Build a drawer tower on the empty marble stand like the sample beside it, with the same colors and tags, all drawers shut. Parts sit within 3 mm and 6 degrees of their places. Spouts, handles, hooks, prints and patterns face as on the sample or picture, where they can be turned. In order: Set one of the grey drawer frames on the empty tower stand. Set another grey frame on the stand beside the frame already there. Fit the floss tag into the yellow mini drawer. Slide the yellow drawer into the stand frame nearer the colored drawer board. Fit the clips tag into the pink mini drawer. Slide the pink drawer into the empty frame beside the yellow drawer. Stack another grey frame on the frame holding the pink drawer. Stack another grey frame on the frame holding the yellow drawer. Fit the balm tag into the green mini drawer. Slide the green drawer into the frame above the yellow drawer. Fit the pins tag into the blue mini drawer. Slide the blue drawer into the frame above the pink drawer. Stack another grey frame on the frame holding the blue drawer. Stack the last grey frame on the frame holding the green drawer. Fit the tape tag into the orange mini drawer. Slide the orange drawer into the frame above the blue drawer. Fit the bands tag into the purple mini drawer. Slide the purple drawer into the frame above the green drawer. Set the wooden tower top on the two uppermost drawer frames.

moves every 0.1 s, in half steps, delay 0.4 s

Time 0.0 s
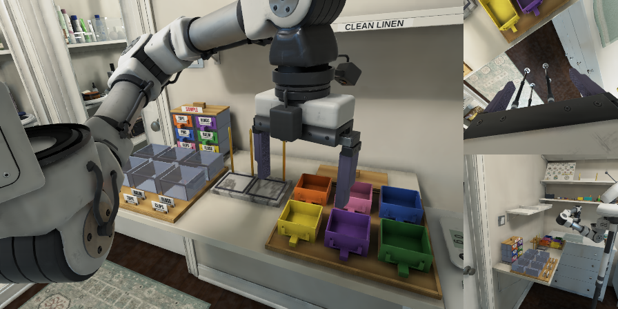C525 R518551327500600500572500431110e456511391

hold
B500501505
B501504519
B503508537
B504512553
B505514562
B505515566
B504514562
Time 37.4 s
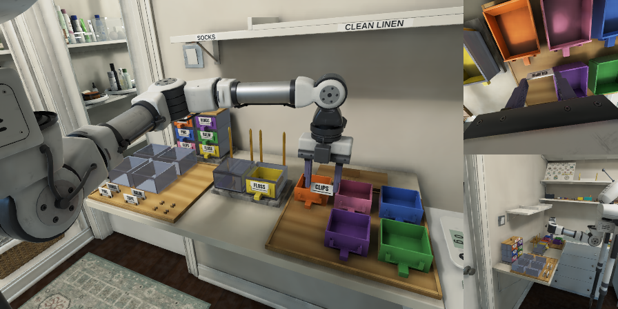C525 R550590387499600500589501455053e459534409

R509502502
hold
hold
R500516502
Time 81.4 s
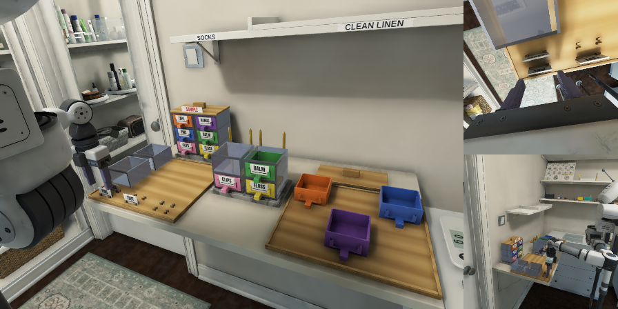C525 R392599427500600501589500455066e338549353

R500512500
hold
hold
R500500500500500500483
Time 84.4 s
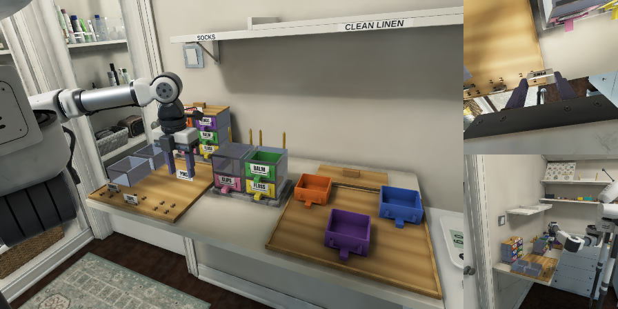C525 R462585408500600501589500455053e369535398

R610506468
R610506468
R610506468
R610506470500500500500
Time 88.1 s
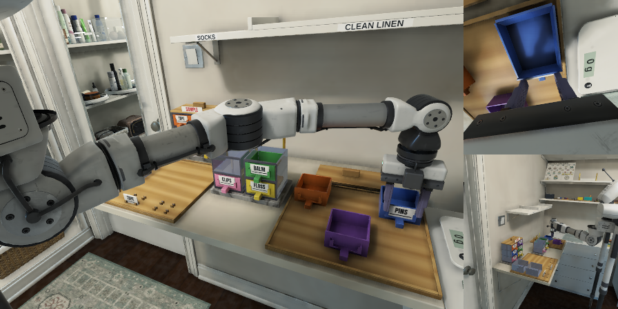C525 R590601373500600500589500455053e499542377

R500498500
hold
hold
hold
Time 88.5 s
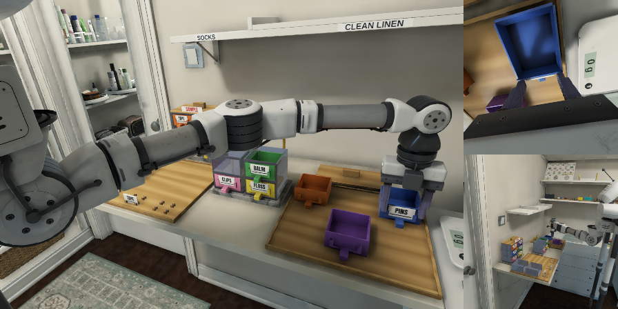C525 R590601373500600500589500455062e499542377

R496500491
R492504484500500498466
R493520489
R498534499
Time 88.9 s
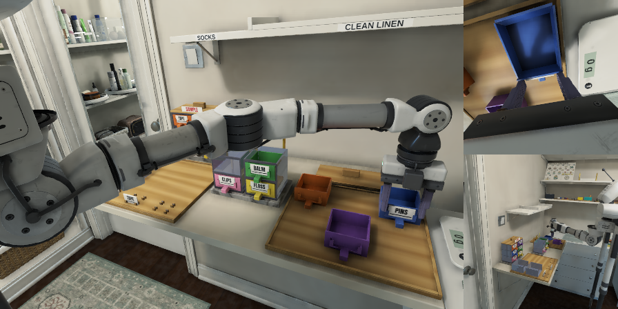C525 R590601373500600500589500455062e500542377

R500538502
R502530500
R500516500
hold
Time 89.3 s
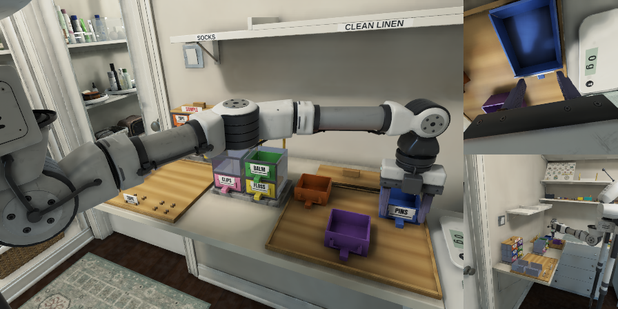C525 R589605372500600500589499455054e498543379

R500500500
R500500500500500500472
hold
R500500500
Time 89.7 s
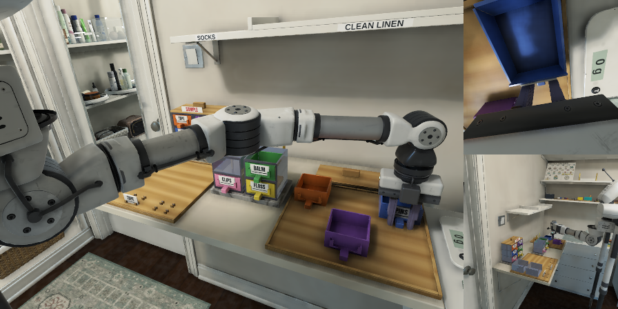C525 R589609372500600500589499455028e498545379

hold
hold
hold
hold
hold
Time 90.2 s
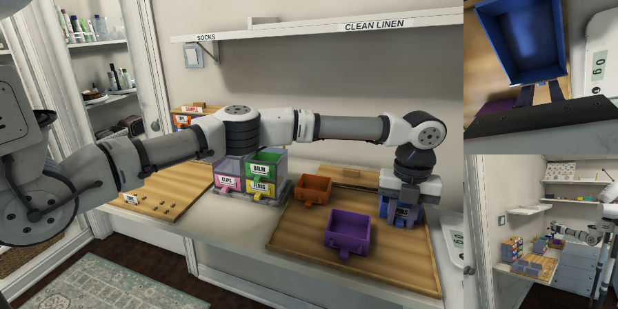C525 R589609372500600500589499455020e498545379

R498488500
R491472498
R472454495
R451442492
R429434489
R416432486
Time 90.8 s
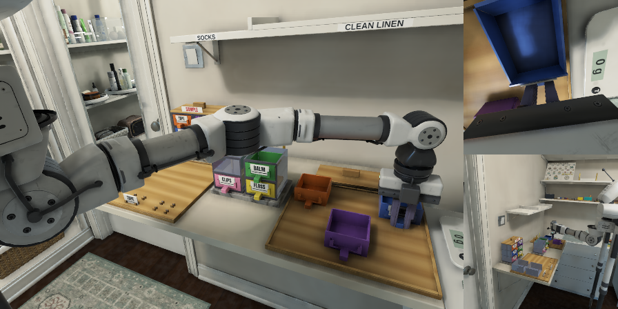C525 R589608372500600500589500455015e498545379

R405438485
R398448487500500502500
R392460488
R388468489
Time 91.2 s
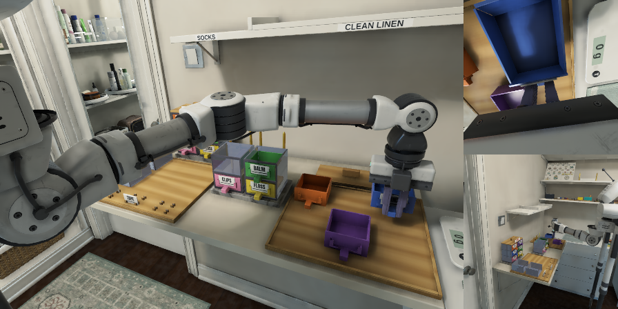C525 R580598370501600500589499455015e490538388

R386478492
R386484496
R385488500e405498541
R385488502e404498535
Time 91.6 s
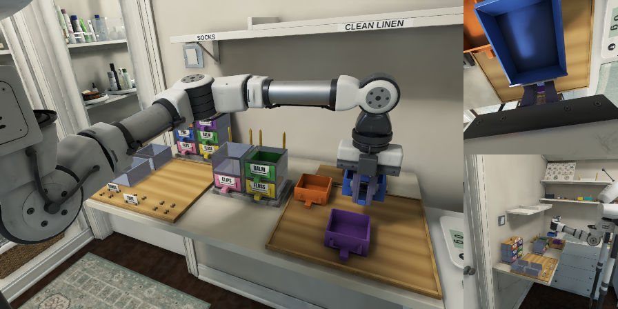C525 R560587367501600500589500455015e475531401

R384488507
R386486512
R386488521
R387492527
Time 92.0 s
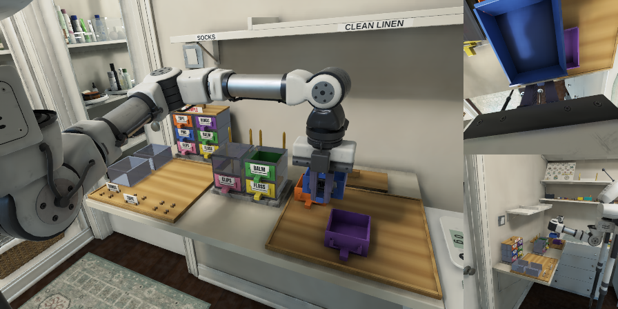C525 R537583367501600500589500455015e456528410

R390500536
R393508543
R400516552
R406526559
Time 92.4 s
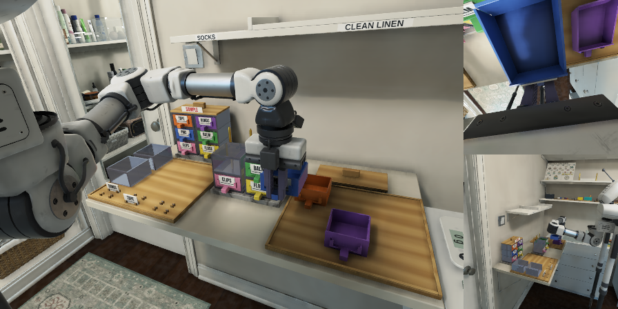C525 R514581369500600500589500455015e435527415

R413534563
R423538563
R442532550
R464522536
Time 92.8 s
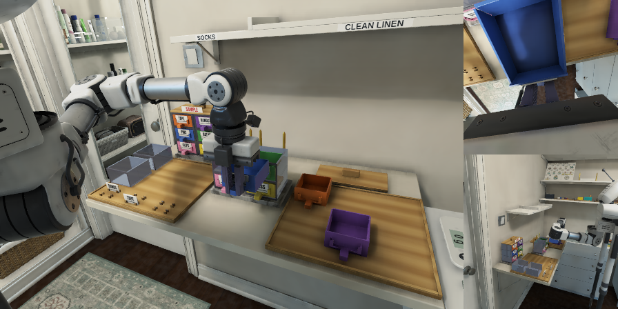C525 R492582378500600500589500455015e409530415

R482512519
hold
hold
hold
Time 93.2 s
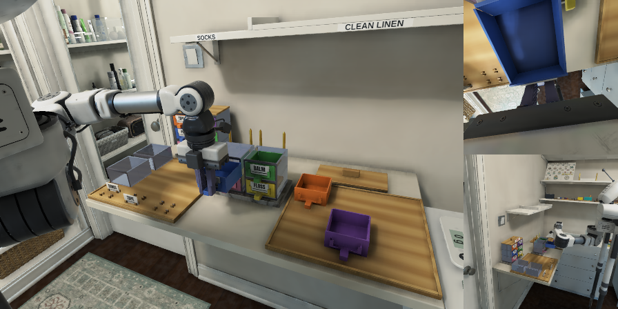C525 R477589390500600500589500455015e388537409

R505498511
R512500522
R516500531
R520500536
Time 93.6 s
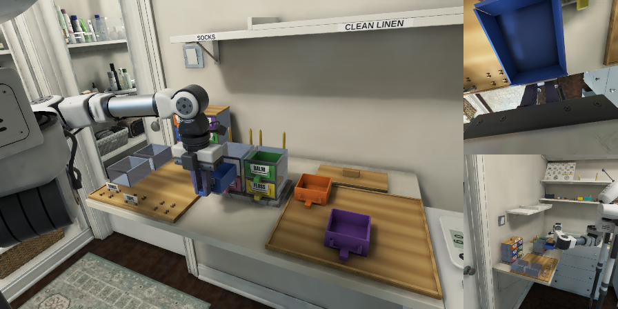C525 R474591392500600500589500455015e385538408

R525500551
R533500566502500500500
R534502570
R533502564
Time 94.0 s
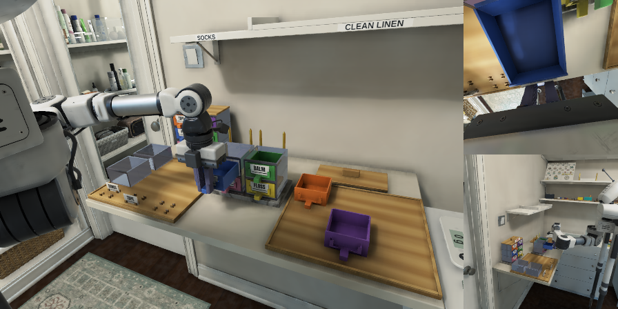C525 R476591396500600500589500455015e386538409

R525502549
R520500536
R509500520
R505500511500500500515
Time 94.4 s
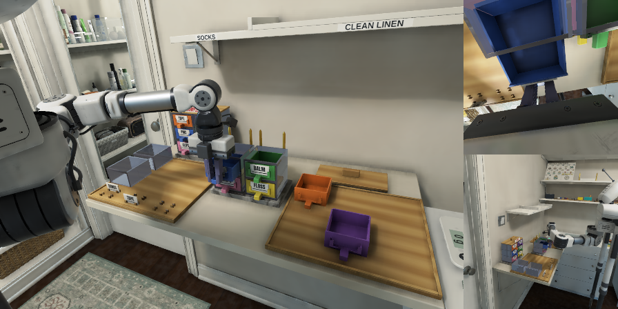C525 R483591408500600500589500455015e392539411

hold
hold
hold
hold
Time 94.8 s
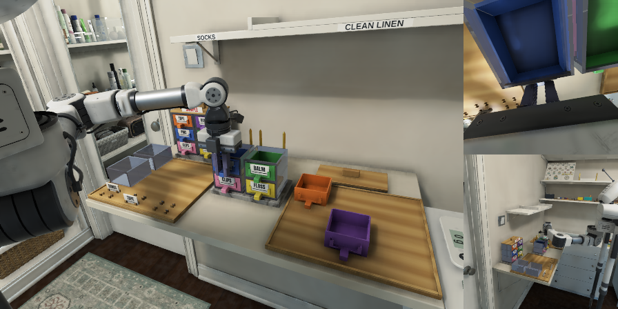C525 R487591416500600500589500455015e396539412

hold
hold
hold
R496488493
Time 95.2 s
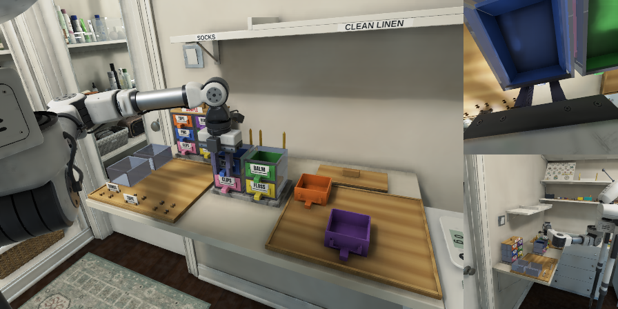C525 R487591416500600500589500455030e396539412

R490476486500500500484
R479474491502500500500
R466480503503500497500
R438484518505500497500
R415484530507500496500
R399484540509500496500e398510447
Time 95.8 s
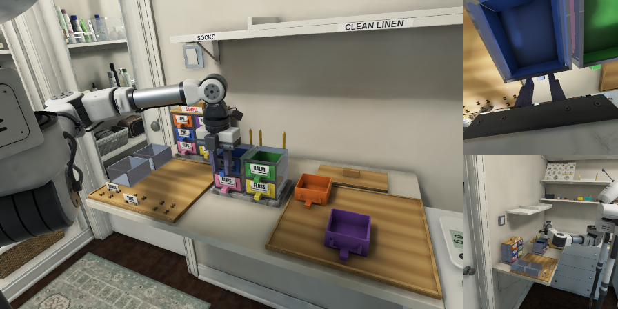C525 R485588415500600501589501455030e394537412

R391484544509500496500e398516439
R390488544509500496500
R390488546509500496500
R391496548511500495500
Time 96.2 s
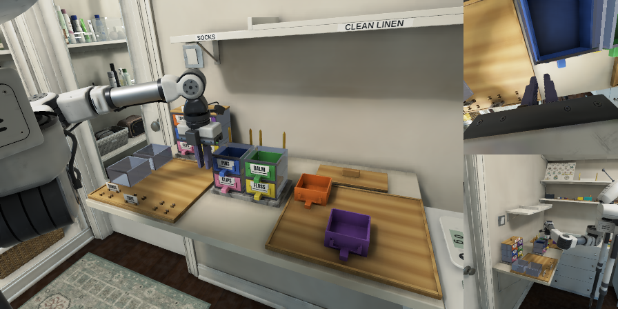C525 R469584420503600506589500455014e378537404

R393504552511500495500
R396516555511500495500
R399524557509500496500
R401528556509500496500
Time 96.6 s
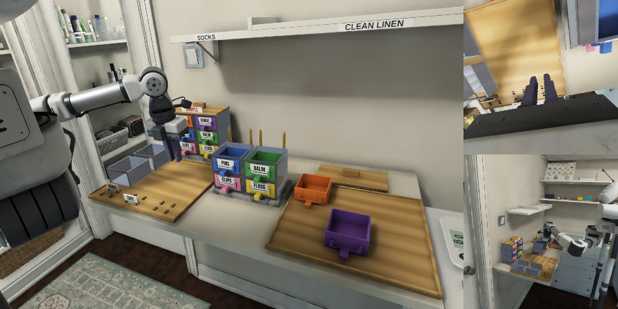C525 R450582428506599512589500455014e363540393

R406526553509500496500
R426522541508500498500
R450514529506500499500
R475508517
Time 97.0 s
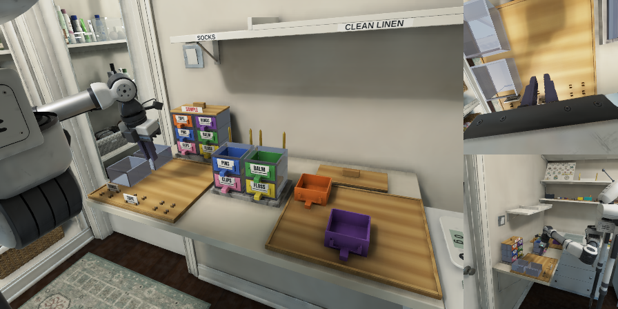C525 R429586440510598519589499455014e350545379

hold
R498500500
hold
R500502500
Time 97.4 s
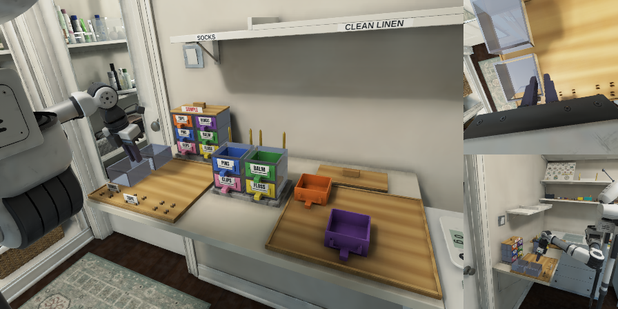C525 R415589448512596523589500454014e345550370

R502514500
R502526500e502524500
R500538500e501530498
R500540500e499522494
R500534500e499518494
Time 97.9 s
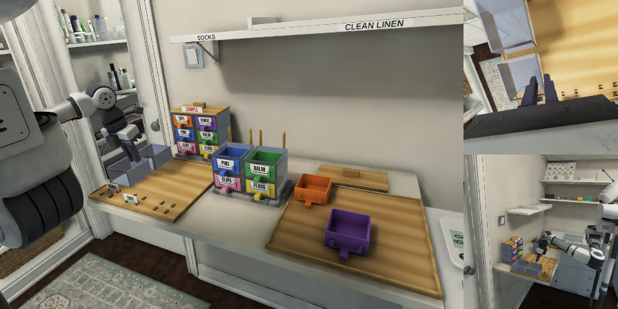C525 R414590448512596524589500455014e345551370

R500522500e499512496
R500512500
R500506500
hold
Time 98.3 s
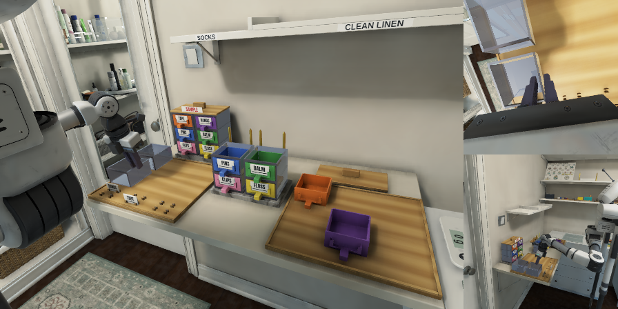C525 R415597448512596524589500455014e345555369

R500500500500500500486
hold
hold
hold
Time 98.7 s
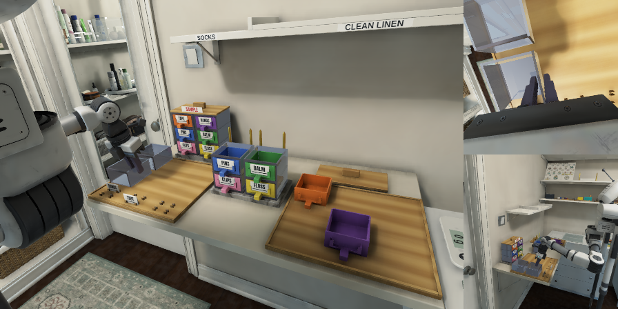C525 R415600448512596524589500455014e345557369

hold
hold
hold
hold
R504490499
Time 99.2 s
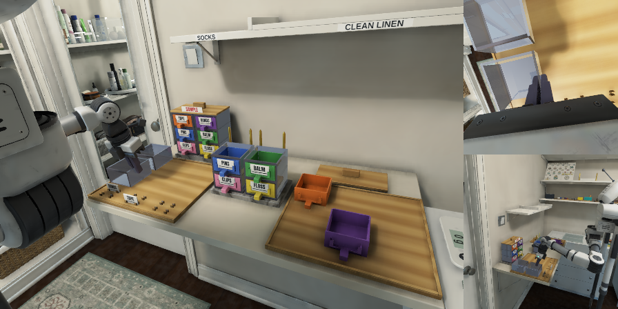C525 R414600448512596524589500455003e345557369

R508478498
R524466490
R543460481
R563452474
R577448468
R586444466
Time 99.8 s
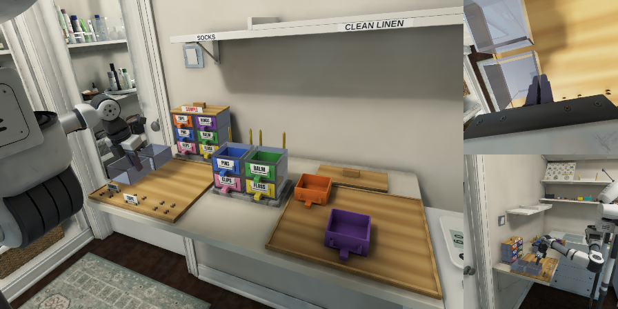C525 R416597448512596523589500455003e345556369

R590446465
R590446465
R591448467e550462558
R591450469e558462560
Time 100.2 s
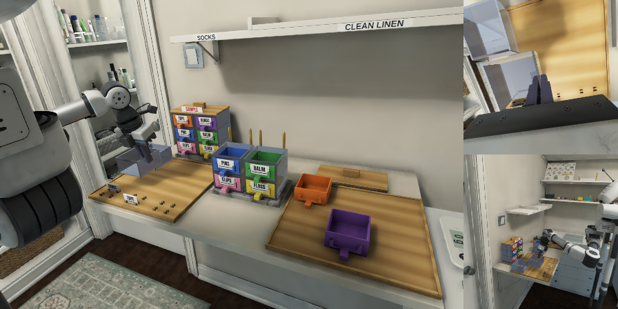C525 R429587442512596523589500455003e348550375

R594452472e565460560
R597456475e573460560
R600462481
R603468482
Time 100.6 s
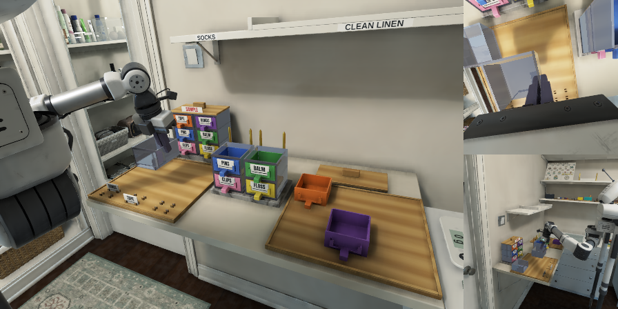C525 R447577435512596523589500455003e356542386

R605472484
R605480484
R605488484
R604498486
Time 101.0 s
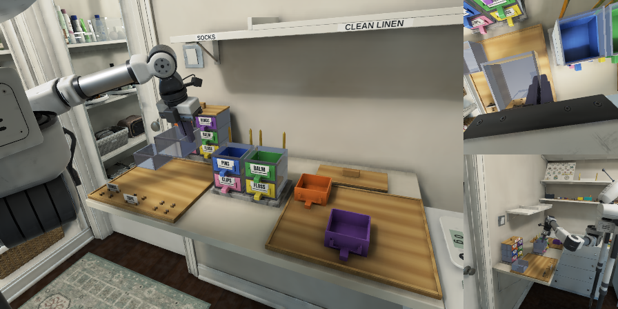C525 R467568430512597523589500455003e371534399

R598504488
R576506491
R550504494
R524502496
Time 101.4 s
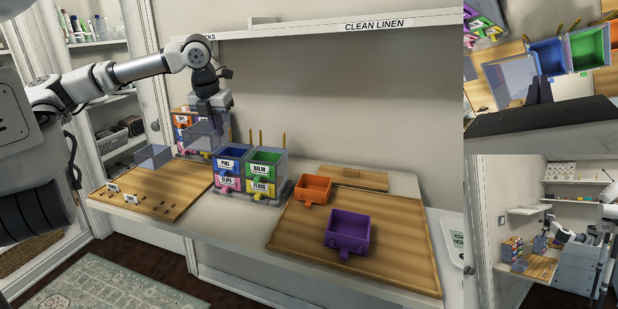C525 R489565426512597523589500455003e390527408

R508500498
R500500500500498502500
hold
hold
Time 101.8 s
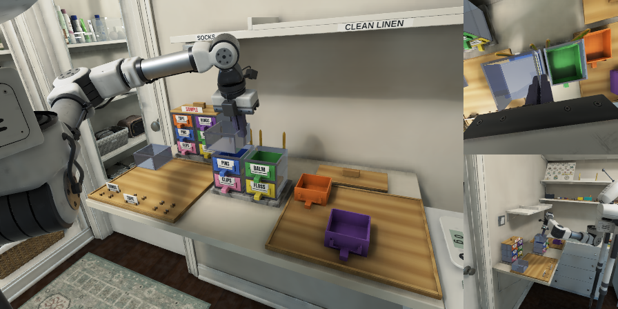C525 R503566424512596523589500454003e406525413

R500498500
hold
R503502503
R508512506
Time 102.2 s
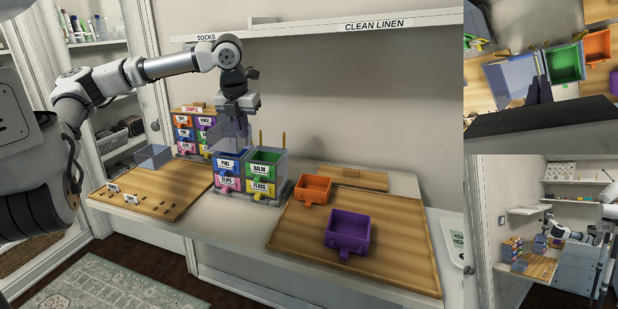C525 R503566424511597523589500455003e406524413

R508518508
R506518507
R503514503
R500510500
R500506500500500500511
hold
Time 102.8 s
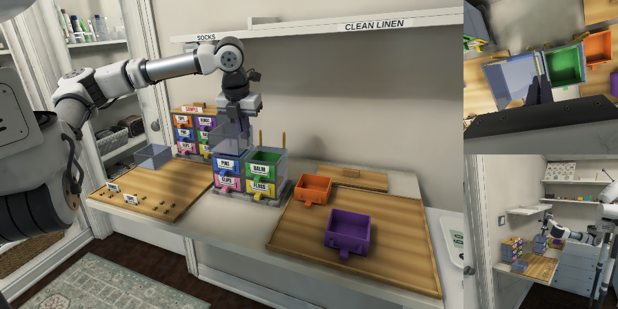C525 R505568425511597523589500455003e407525413

hold
hold
hold
hold
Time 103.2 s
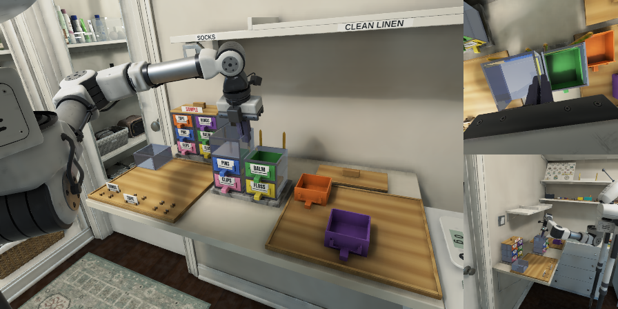C525 R505570426512597523589500455003e407526414

R500484500
R500468500
R494462501
R484470508
R463478524
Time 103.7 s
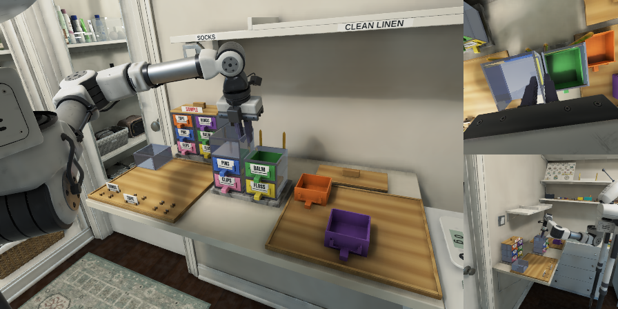C525 R505571426512597523589500455014e408526414

R440482540
R419482554e428514483
R406484559
R400492562
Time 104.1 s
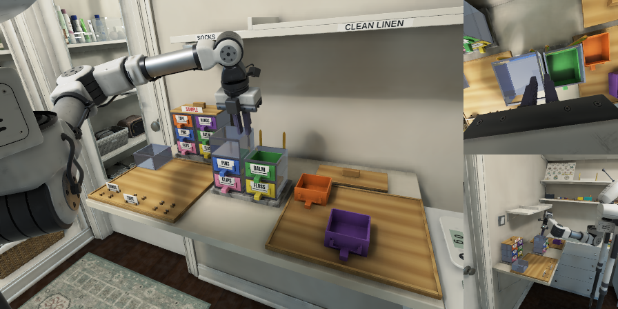C525 R504564426512597523589500455014e407523413

R400498562
R402512560
R406524559
R409542558502500500500
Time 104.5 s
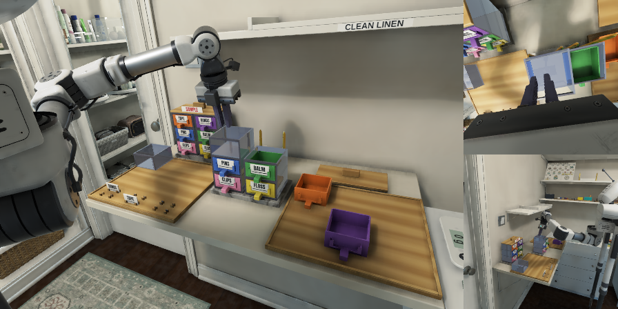C525 R489561436512597523589500455014e394525409

R413554555
R413560555
R415558555500500500500
R415558555
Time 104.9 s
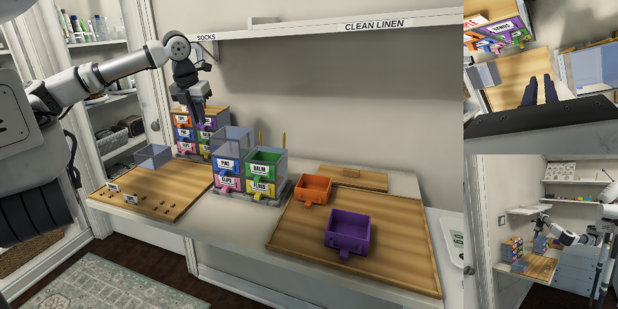C525 R469562449512597523589500455014e379530404

R417558554
R417558554
R422556551e480538485
R438544540e487530489
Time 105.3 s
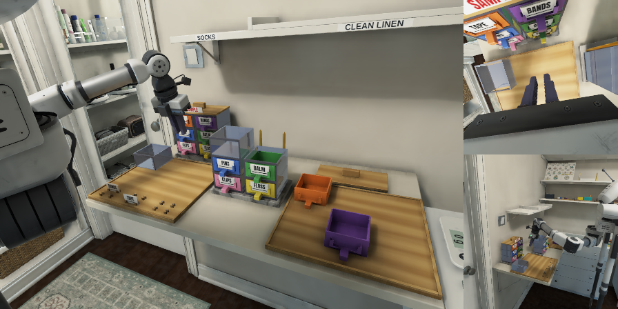C525 R451574460512596524589500455014e369538398

R459530527e492522492
R479514514
hold
hold
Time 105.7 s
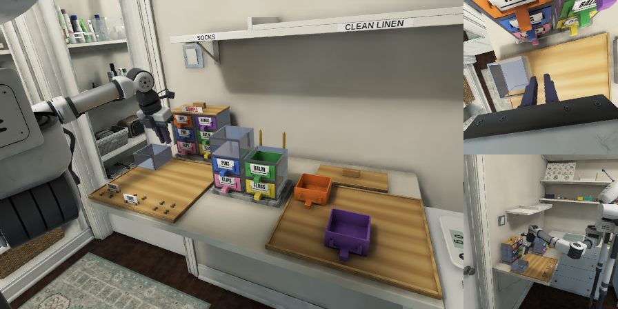C525 R433587473512596524589500455014e363547393

R500498500
hold
hold
R500514500
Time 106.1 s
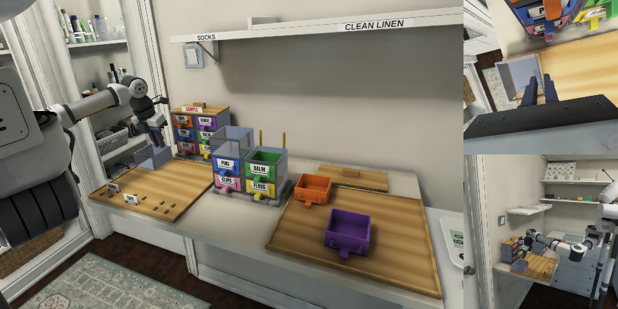C525 R429590475512596524589500455014e362548393

R500528500
R500540500
R498540500
R500534500
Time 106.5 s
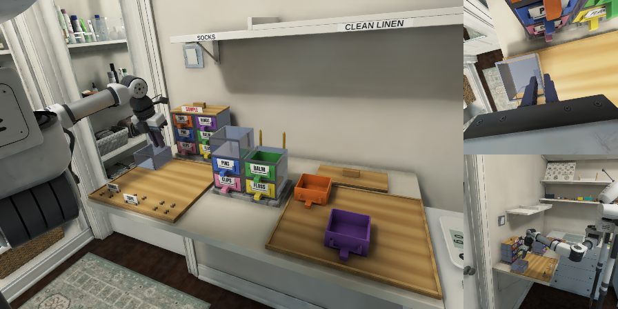C525 R429590475512596524589500455014e362548393

R500524500
R500512500
hold
hold
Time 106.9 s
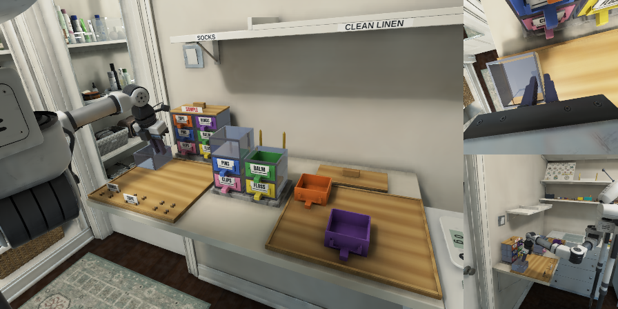C525 R428597475512596524589500455014e362551393

R500500500500500500486
hold
hold
hold
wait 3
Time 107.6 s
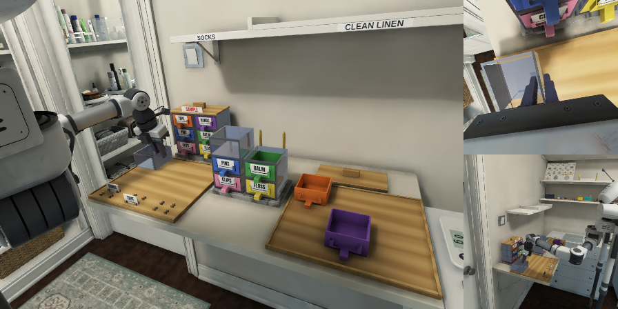C525 R428599475512596524589500455014e362553392

hold
R503488497
R509474494
R525458483
R544448470
R563436457
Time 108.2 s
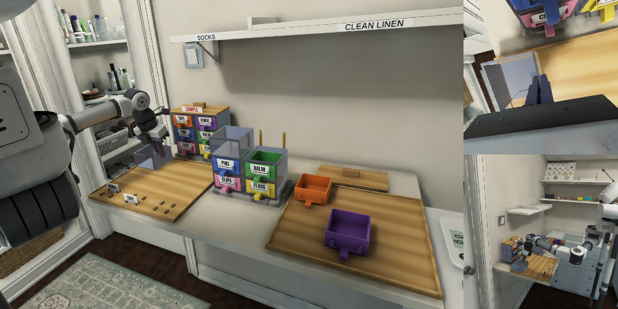C525 R428599475512596524589500455003e362553392

R572430451
R577428447
R577428447e528464522
R577428445
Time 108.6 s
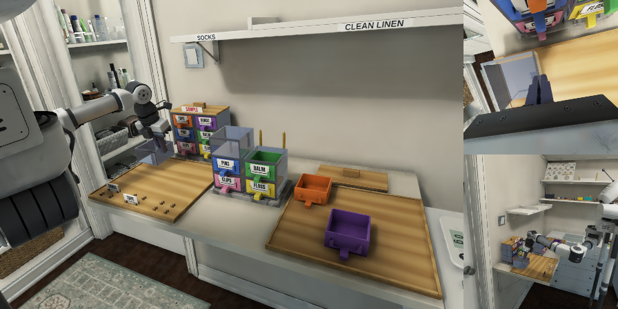C525 R435591471512596524589500455003e363547394

R575430446
R576430444
R576430444
R578434443
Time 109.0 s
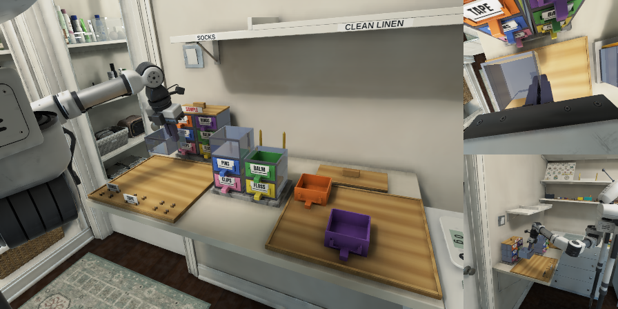C525 R448578461512596524589500455003e367541397

R580438441
R585444437
R587452437
R590458438
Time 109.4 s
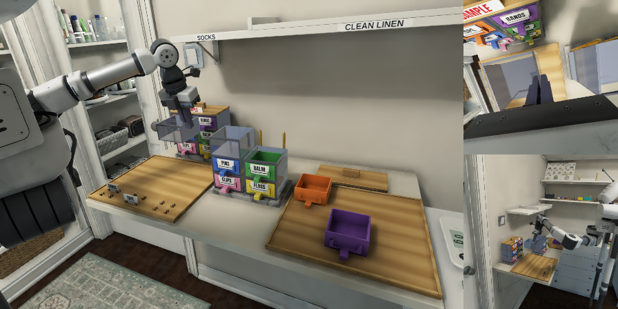C525 R464564450512596524589500455003e375532402

R592464440
R595470437
R595476437
R598484438
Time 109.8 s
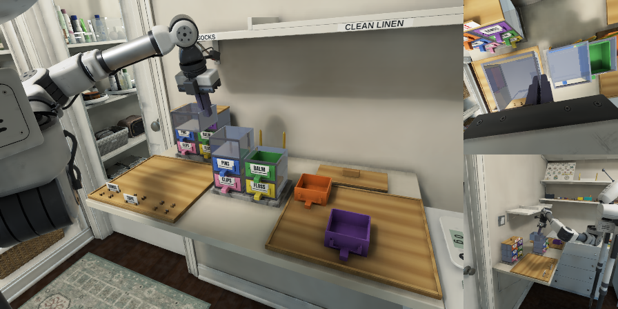C525 R483551435512596524589500455003e391520407

R598492440
R597504444
R591518450e592498504
R576534464
